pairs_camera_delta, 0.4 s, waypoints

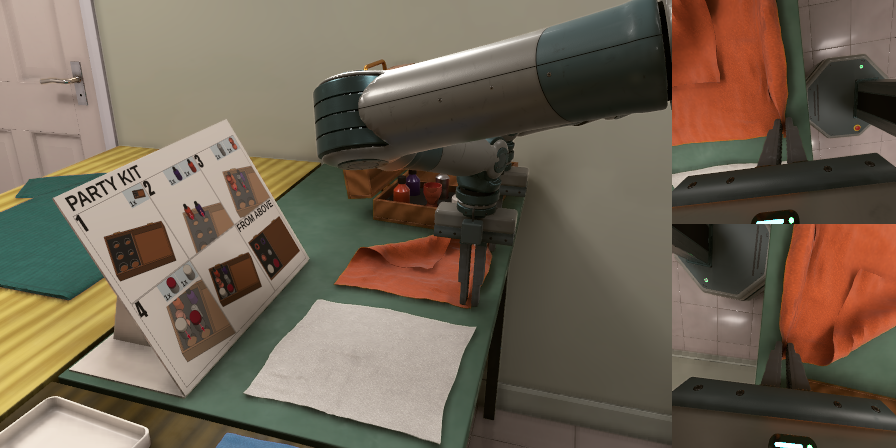R 317 41 1270, 2 92 40, -94 -12 32, 8. L 236 128 1071, 2 92 39, 94 12 -33, 8. Base. Camera 558, -3 -92 -39

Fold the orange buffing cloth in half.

R: position x=-4 y=+2 z=+3 rotation rx=-0.3 ry=+0.2 rz=-0.3 grip=-5 | L: position x=-4 y=+2 z=+2 rotation rx=-0.4 ry=+0.1 rz=-0.3 grip=-5 | base forward=+0 left=+0 turn_left=+0.0
